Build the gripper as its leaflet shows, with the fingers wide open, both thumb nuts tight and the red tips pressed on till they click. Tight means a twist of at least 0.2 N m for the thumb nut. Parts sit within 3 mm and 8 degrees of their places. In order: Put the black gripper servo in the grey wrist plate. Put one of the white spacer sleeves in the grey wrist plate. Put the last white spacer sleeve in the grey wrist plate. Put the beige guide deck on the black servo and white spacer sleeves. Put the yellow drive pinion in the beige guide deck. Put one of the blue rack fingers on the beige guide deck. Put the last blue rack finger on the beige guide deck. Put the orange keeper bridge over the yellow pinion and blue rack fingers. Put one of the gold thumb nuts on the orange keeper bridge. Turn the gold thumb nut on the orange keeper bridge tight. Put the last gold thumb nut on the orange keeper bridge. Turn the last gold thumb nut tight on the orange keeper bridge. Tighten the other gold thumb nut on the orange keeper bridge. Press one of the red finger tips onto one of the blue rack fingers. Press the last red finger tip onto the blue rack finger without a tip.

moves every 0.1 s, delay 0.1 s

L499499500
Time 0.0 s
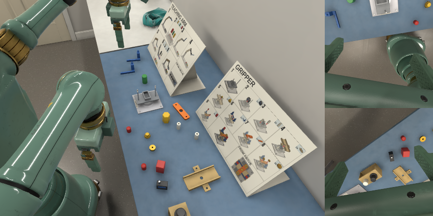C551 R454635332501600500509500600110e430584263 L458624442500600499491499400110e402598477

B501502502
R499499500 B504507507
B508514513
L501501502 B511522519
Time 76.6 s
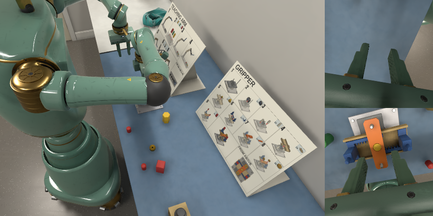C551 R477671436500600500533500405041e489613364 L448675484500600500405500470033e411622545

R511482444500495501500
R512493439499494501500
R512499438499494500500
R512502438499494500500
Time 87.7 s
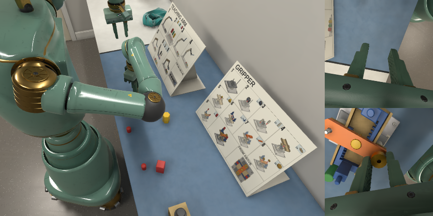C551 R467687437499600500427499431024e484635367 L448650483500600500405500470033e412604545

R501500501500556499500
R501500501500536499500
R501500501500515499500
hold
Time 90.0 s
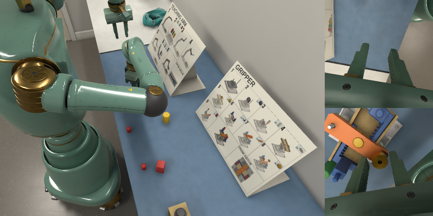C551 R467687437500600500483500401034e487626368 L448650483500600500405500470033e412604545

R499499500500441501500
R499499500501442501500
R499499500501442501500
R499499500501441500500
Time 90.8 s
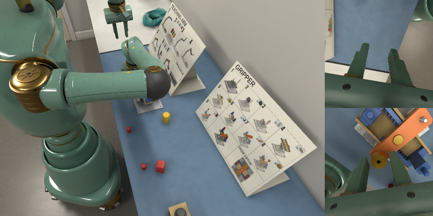C551 R466688437500600500600500509034e488611372 L448650483500600500405500470033e412604545

R500499500501442500500
R500499500500441500500
R499499500500441500500
R499499500500442501500
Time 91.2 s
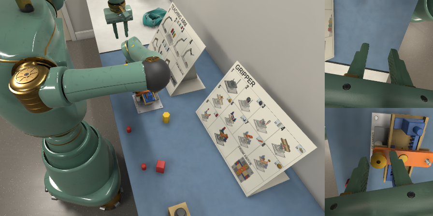C551 R467687437500600500567500574034e488605374 L448650483500600500405500470033e412604545

R499499500500442501500
R500499500500442501500
R500499499501445500486
R499499500501465500500
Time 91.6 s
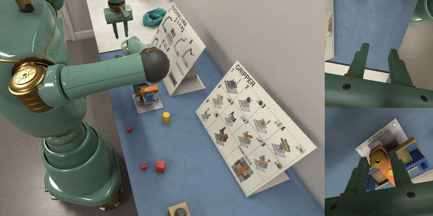C551 R466687437500600500480500598025e487600376 L448650483500600500405500470033e412604545

R499500501500486500500
hold
R499500501500504500495
R499500501501524500500
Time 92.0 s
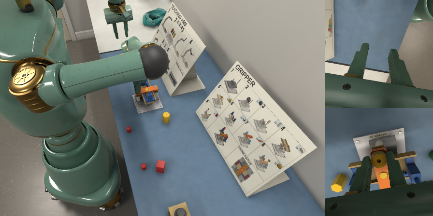C551 R466687437500600499469501595025e486599376 L448650483500600500405500470033e412604545

R499500501500546500500
R499500501500557500500
R499500501500560500500
R499500501500561500500e503518492
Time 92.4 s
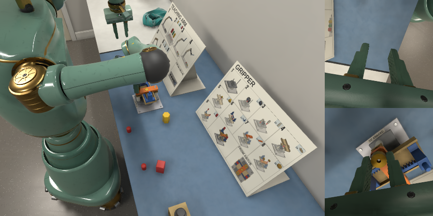C551 R466687437500600499541501591025e487603374 L448650483500600500405500470033e412604545

R499500501500560499500
R499500501500560499500
R499500501500560500500
R499500501501560500500
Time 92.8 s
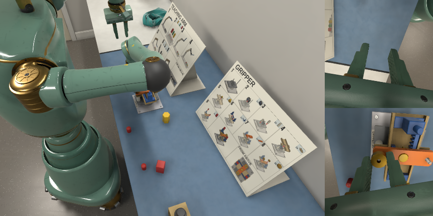C551 R466687437500600499592500539025e488610372 L448650483500600500405500470033e412604545

R499500501500560499500
R499500501500561500500
R499500501500560500500
R499500501500560499500
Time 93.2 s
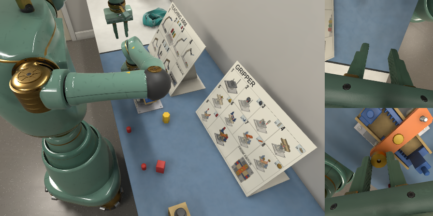C551 R466687437500600499590500456025e488616370 L448650483500600500405500470033e412604545

R499500501500560499500
R499500501500561499500
R499500501500561500500
R499500501500560500500
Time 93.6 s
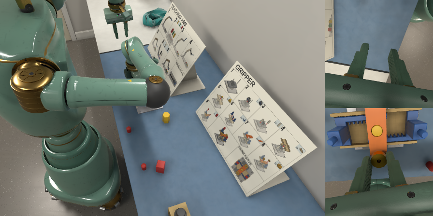C551 R467687437500600500525499403025e487624368 L448650483500600500405500470033e412604545

R499500501500560500500
R499500501500560500500
R499500501500560500500
R499500502500560500500
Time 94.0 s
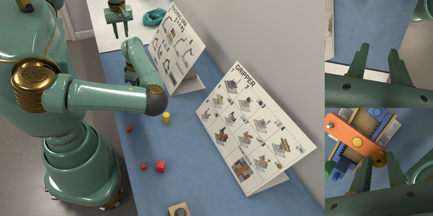C551 R467687437500600500443500418025e486632367 L448650483500600500405500470033e412604545

R499500502500556500500e492523499
R499500502501536500500
R499500502501515500500
hold
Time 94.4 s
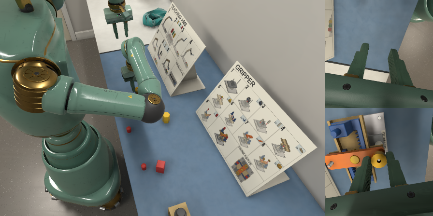C551 R466687437500600500406500467025e484637367 L448650483500600500405500470033e412604545

hold
R500500500500500500500
hold
hold
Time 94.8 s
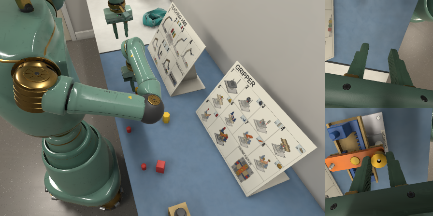C551 R466687437500600499406500467025e484637367 L448650483500600500405500470033e412604545

hold
R500500500500500500500
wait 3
R500500500500500500515
R499500501500501500509
R499500501501497500500
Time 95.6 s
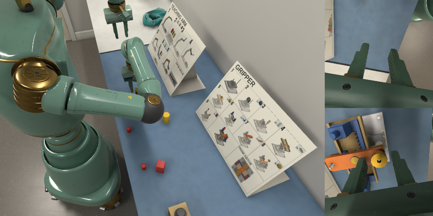C551 R466687437500600499406500467034e484637367 L448650483500600500405500470033e412604545

R499499501501477500500
R499499500501456500500
R499499500500445500500
R500500500500442501500
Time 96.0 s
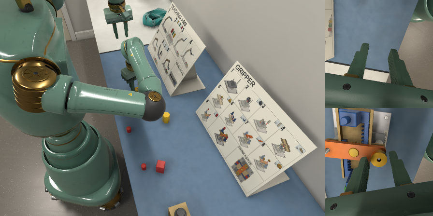C551 R466687437500600500444500417034e485632367 L448650483500600500405500470033e412604545

R500499500500441501500
R500499499501441500500
R500499500501441500500
R500499500500441500500
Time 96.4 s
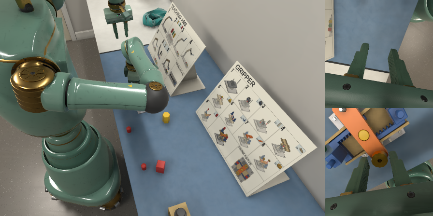C551 R466688437500600500515500401034e487624368 L448650483500600500405500470033e412604545

R500499500500441501500
R499499500501441501500
R499499500501442501500
R499499499501442500500
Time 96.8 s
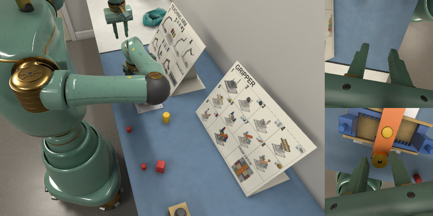C551 R466687437500600500585500447034e488616370 L448650483500600500405500470033e412604545

R500499500500442500500
R500500500500441500500
R500500500500441501500
R499499499501441501500
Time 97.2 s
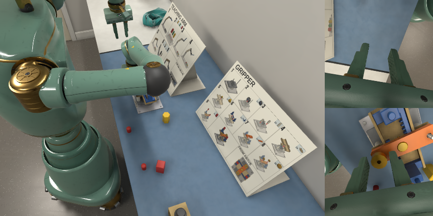C551 R466688437500600500596500530034e488609372 L448650483500600500405500470033e412604545

R500499500501442500500
R500499500500442500500
R500499500500441500500
R499499500500441501500
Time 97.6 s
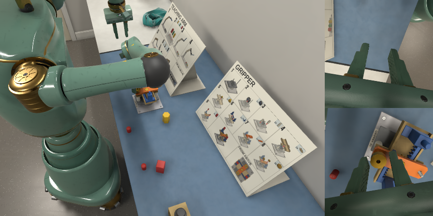C551 R466687437500600500540500591034e487603374 L448650483500600500405500470033e412604545

R499500499500441501500
R500500499500445500486
R500499500500465500500
hold
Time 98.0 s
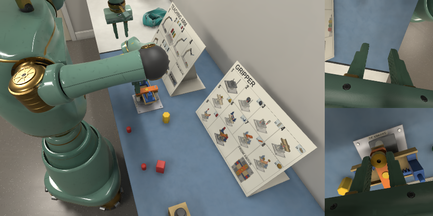C551 R466688437500600499468501595025e486599376 L448650483500600500405500470033e412604545

hold
R499499501501504500500
R499499501501524500500
R499499501500546500500
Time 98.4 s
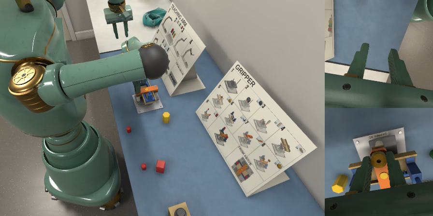C551 R466688437500600500490500599025e487599376 L448650483500600500405500470033e412604545

R499499501500557500500
R499499501500560500500
R499499501500560500500
R499499501500560500500e502517493
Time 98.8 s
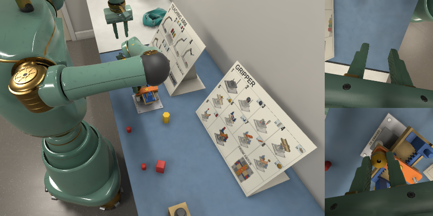C551 R466688437500600500568500574025e487604374 L448650483500600500405500470033e412604545

R499499501500560499500
R499499501500560499500
R499499501500560500500
R499499501500560500500
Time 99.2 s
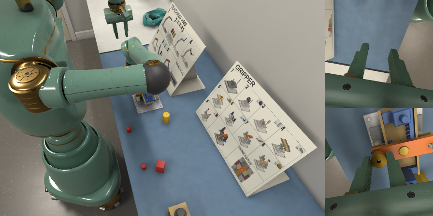C551 R466688437500600499600500508025e488611372 L448650483500600500405500470033e412604545

R499499501500560500500
R499499501500560500500
R499499500500560499500
R499500500500560499500
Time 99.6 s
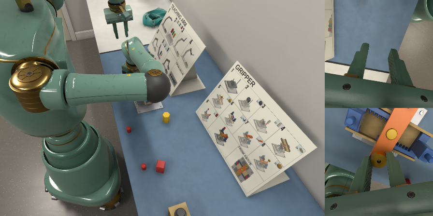C551 R467688437500600500563500423025e488618370 L448650483500600500405500470033e412604545

R499500501500560500500
R499500501500560500500
R499500501500560500500
R499500501500560499500
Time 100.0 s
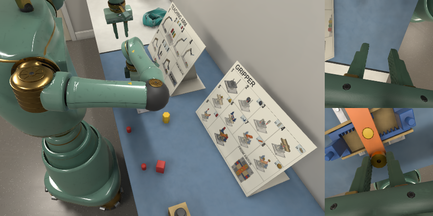C551 R467688437500600500482500402025e487625368 L448650483500600500405500470033e412604545

R499500501500560500500
R499500501500560500500
R499500501500560500500
R499500501500556500500e493523499
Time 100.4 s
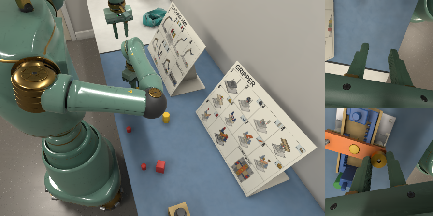C551 R466688437500600500420500440024e485633367 L448650483500600500405500470033e412604545

R499500501500536500500
hold
hold
hold
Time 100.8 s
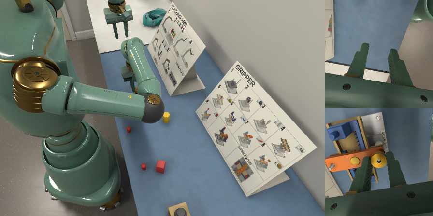C551 R466688437500600499406500467024e484637367 L448650483500600500405500470033e412604545

R499500500500500500500
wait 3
R499500501500500500514
R499500501501496500509
R500500501501477500500
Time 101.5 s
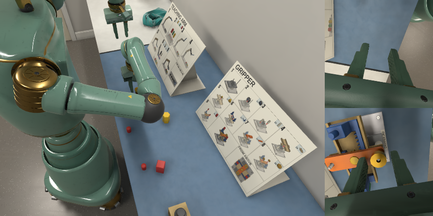C551 R466688437500600500408500461033e484637367 L448650483500600500405500470033e412604545

R500499500500457501500
R500499499500445501500
R500499499501442500500
R499499499501441500500
